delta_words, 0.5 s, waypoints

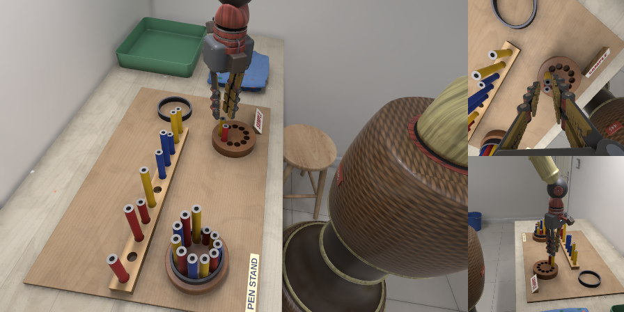R 17 428 520, 0 100 -1, 87 0 49, 22. Camera 553, 8 75 65, 99 -10 0

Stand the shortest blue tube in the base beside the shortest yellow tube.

R left 62 up 9 near 49 cw 18 open 4
